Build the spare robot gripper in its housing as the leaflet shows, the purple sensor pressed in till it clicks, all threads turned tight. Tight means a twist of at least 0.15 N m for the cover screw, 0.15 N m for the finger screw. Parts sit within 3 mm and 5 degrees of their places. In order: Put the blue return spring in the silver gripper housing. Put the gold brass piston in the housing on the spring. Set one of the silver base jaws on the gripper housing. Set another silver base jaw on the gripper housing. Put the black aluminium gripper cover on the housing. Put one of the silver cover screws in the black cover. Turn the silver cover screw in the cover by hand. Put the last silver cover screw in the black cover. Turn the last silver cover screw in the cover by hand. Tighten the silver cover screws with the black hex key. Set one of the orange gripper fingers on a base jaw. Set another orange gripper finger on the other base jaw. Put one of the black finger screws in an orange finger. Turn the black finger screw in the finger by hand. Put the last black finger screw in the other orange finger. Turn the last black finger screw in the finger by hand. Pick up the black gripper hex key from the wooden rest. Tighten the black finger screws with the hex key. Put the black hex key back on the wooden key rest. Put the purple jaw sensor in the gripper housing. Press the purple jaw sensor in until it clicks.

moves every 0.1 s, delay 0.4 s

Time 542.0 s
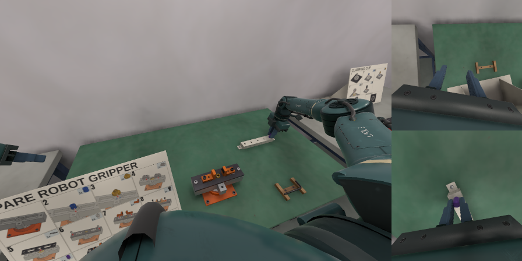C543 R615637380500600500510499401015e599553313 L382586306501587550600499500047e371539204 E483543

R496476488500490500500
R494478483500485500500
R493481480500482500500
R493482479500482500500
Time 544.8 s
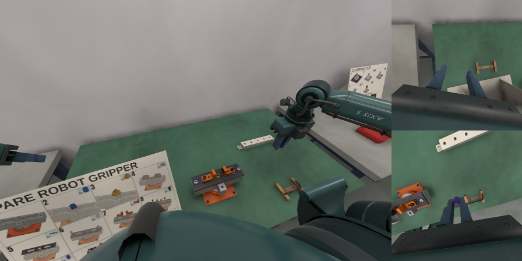C543 R581599326501600501597499526015e632544272 L382586306501587550600499500047e371539204 E483543

R478502482500481500500
R478503484500481500500
R477504486499481500500
R475506488499481500500
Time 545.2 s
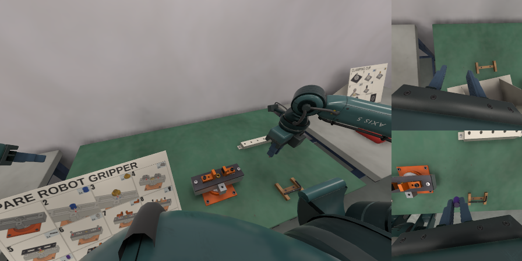C543 R572599318500600500585500552015e631544273 L382586306501587550600499500047e371539204 E483543

R474508491500481500500
R473508492500481501500e487489526 Le501500500
R474509492499481501500
R474508492500481500500
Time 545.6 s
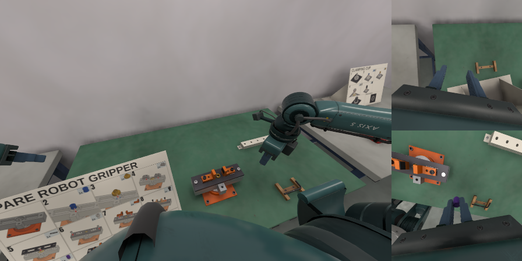C543 R562601312501600500567500575015e629541280 L382586306501587550600499500047e371539204 E483543

R474509491500481500500
R473509492500481501500
R473509492500481501500
R474509492500481500500e474494528
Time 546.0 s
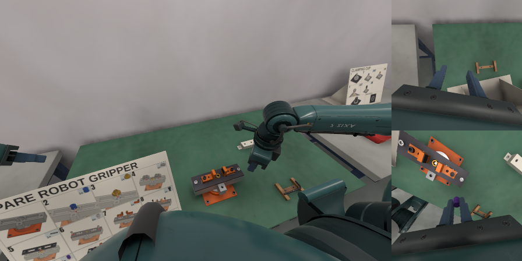C543 R551605309500600500543500590015e622537292 L382586306501587550600499500047e371539204 E483543

R475509492500481500500e470493527
R477510493500481501500
R480513494499482501500
R486515496500484500500
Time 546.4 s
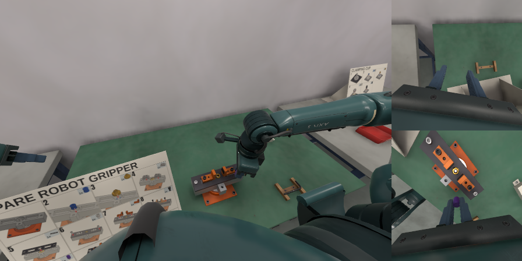C543 R541608306500600500519500598015e614536301 L382586306501587550600499500047e371539204 E483543

R491514497500486500500
R496512498500489501500
R499508500500493501500
R500504500500497500500
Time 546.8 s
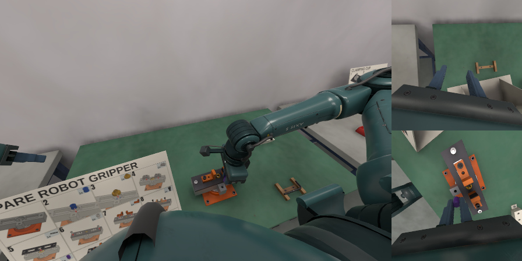C543 R531614303500600500488500599015e601535313 L382586306501587550600499500047e371539204 E483543

hold
hold
hold
R501501501500500499500
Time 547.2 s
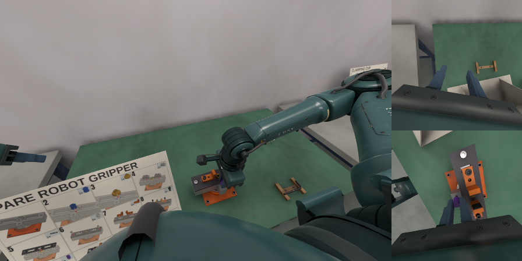C543 R530618303500600500477500597015e599537315 L382586306501587550600499499047e371539204 E483543

R502501501
R502502501500500499500
R502503500
R501505500
R500506500
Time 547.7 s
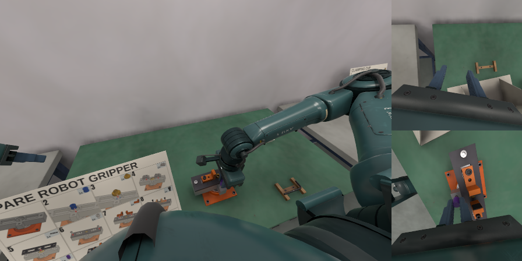C543 R530618303501600500477500597015e599537315 L382586306501587550600499499047e371539204 E483543

R500507500
R500507500
R500505500
R500504500
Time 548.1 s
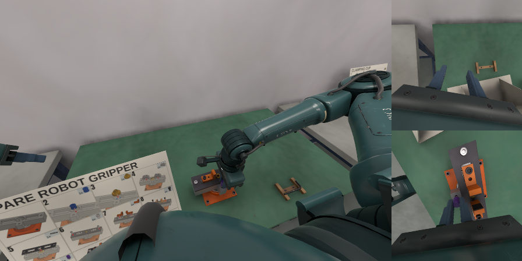C543 R531620303501600500477500597015e598538315 L382586306501587550600499500047e371539204 E483543

hold
hold
hold
R499501500
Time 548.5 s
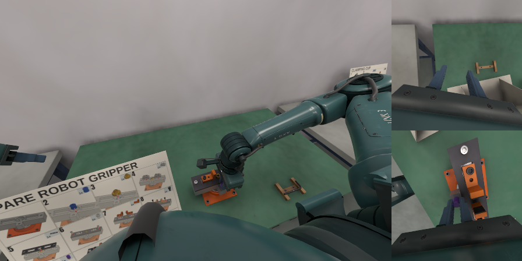C543 R531622303501600500477500597015e598539315 L382586306501587550600499500047e371539204 E483543

R499502500
R499502500
R500502500
hold
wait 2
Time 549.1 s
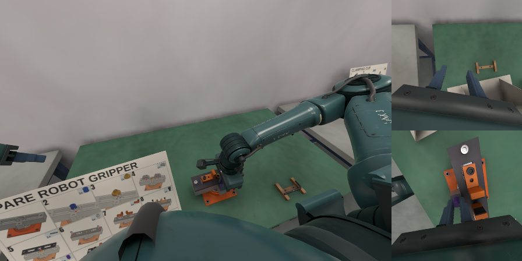C543 R531623303502600500477500597015e598540316 L382586306501587550600499500047e371539204 E483543

hold
R499500500500500500510
hold
hold
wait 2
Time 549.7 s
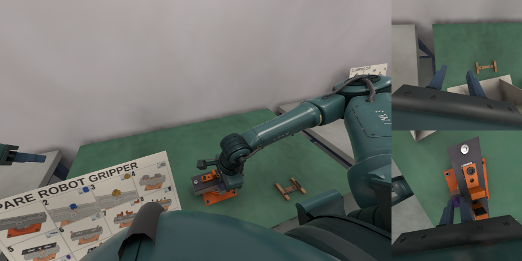C543 R531623303501600500477500597015e598540316 L382586306501587550600499499047e371539204 E483543

R501496500
R501491500
R500489500
R500491500
R500495501
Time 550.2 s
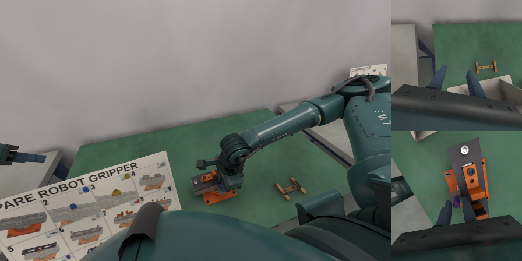C543 R531623303501600500477500597025e597540316 L382586306501587550600499499047e371539204 E483543

hold
R500500500
R500500500500500500475
hold
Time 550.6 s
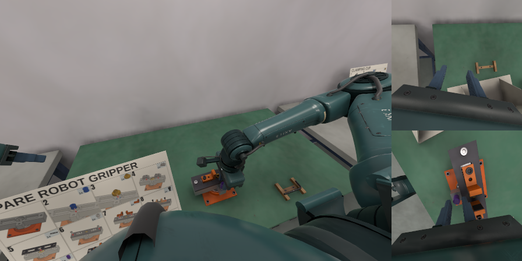C543 R531620303501600500477500597025e599538315 L382586306501587550600499499047e371539204 E483543

hold
hold
hold
hold
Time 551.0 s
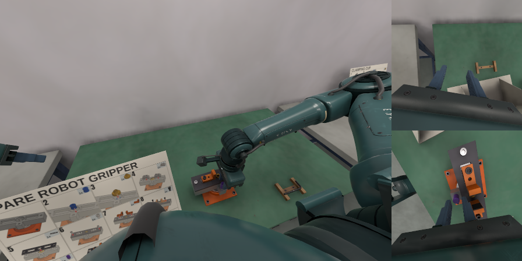C543 R531619303501600500477500597017e599538315 L382586306501587550600499499047e371539204 E483543

hold
hold
R500501500
R500503500
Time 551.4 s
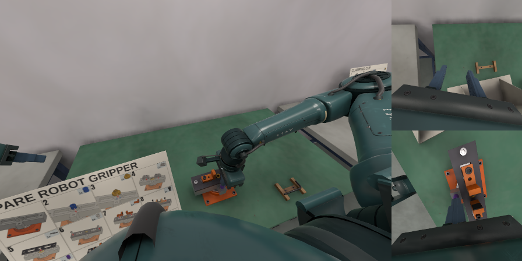C543 R531619303501600500477500597000e599538315 L382586306501587550600499499047e371539204 E483543

R500505500e495498502
R500506500e496499502
R500509500
R500511500
R500512500
R500514500
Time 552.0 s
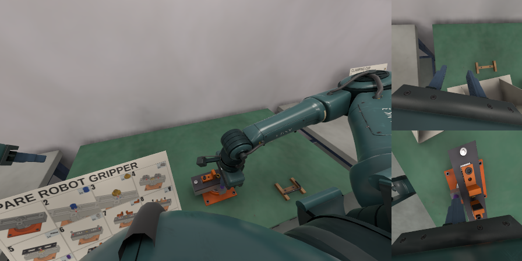C543 R531620303501600500477500597000e598537315 L382586306501587550600499499047e371539205 E483543

hold
hold
R500508500
R500503500
R500500500
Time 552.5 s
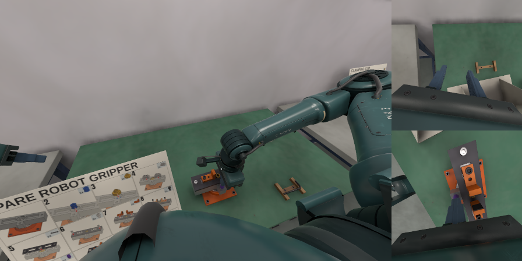C543 R531620304501600501477500597000e598537316 L382586306501587550600499499047e371539205 E483543

R500498500500500500524
hold
hold
hold
hold
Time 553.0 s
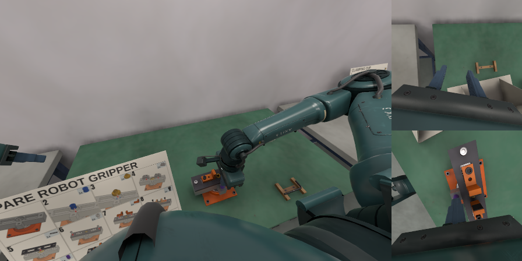C543 R531619303501600500477501597000e598537315 L382586306501587550600499500047e371539204 E483543

hold
hold
R500505500
R500510500
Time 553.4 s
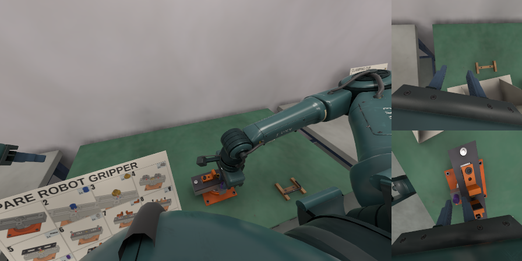C543 R531619303502600500477500597024e598537315 L382586306501587550600499500047e371539204 E483543

R500510500
R500508499
R500505499
R500502500
hold
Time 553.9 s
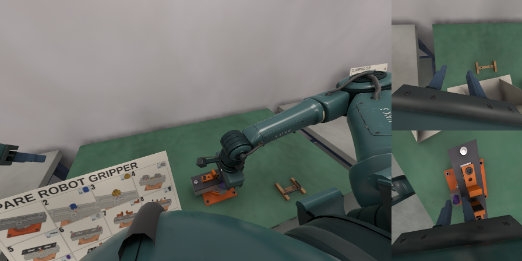C543 R531622303502600500477500597024e598539315 L382586306501587550600499499047e371539204 E483543

R500500500500500500476
hold
hold
hold
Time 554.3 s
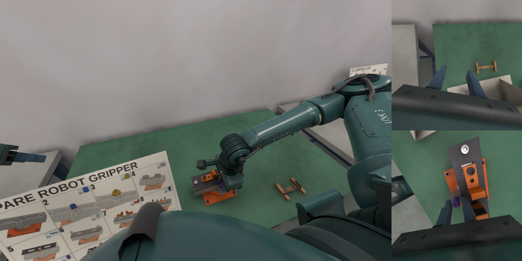C543 R531623303502600500477500597024e597539316 L382586306501587550600499499047e371539204 E483543

hold
hold
R500499501
R500497501
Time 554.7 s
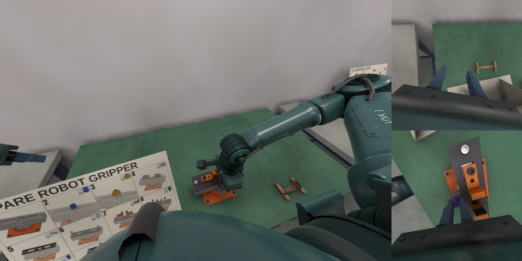C543 R531623303502600500477501597015e597539316 L382586306501587550600499500047e371539204 E483543

hold
hold
R500497501500500500513
hold
R500498500
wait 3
R500496500
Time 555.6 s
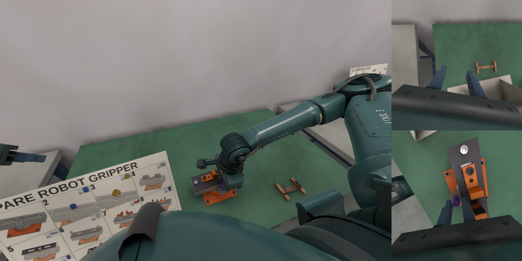C543 R531623303502600500477500597027e598539315 L382586306501587550600499500047e371539204 E483543

R500490500
R503482500500500501500
R507476501500500502500
R514470502499500505500
R522465503498500508500
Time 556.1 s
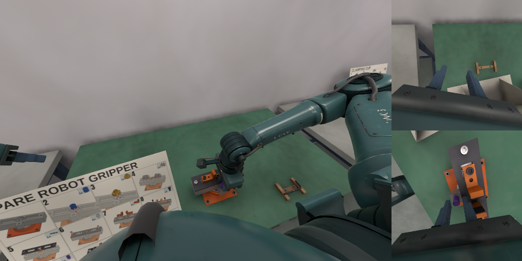C543 R531621303501600500477501597028e598538315 L382586306501587550600499499047e371539204 E483543

R531463504498500510500
R535463505498500512500
R534466504497500512500
R530471503497500510500
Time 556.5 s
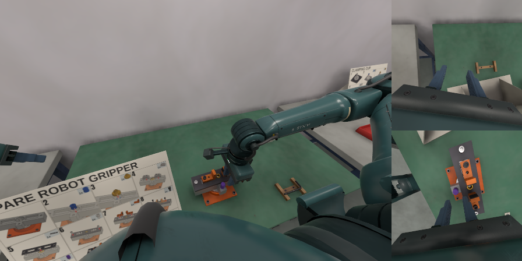C543 R537608303494600498477500597028e612535304 L382586306501587550600499499047e371539204 E483543

R522480502498500507500
R514487502498500505500
R507494501
R503498501
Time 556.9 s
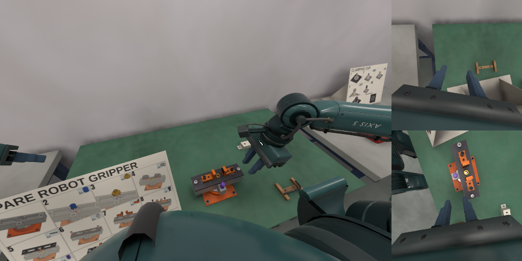C543 R550593305476597495477499597028e630542275 L382586306501587550600499499047e371539204 E483543

hold
R500500500
hold
hold
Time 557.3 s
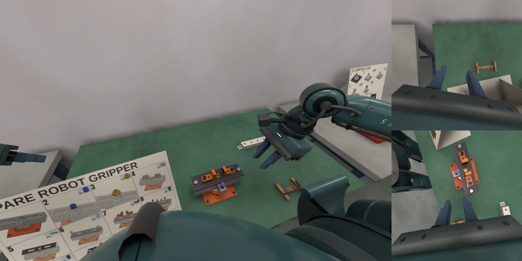C543 R554590305471595493477500597028e632545269 L382586306501587550600499500047e371539204 E483543

hold
hold
hold
hold
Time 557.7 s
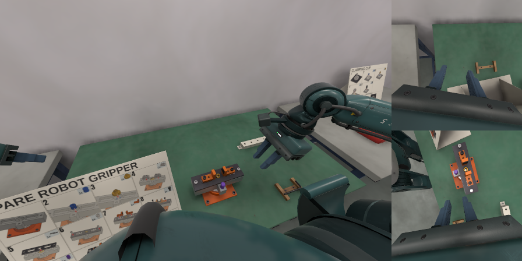C543 R554590305471596493477500597028e632545269 L382586306501587550600499500047e371539204 E483543

hold
hold
hold
hold
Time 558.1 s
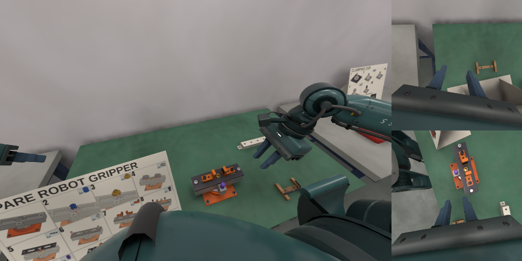C543 R554590305471596493477500597028e632545269 L382586306501587550600499499047e371539204 E483543

done
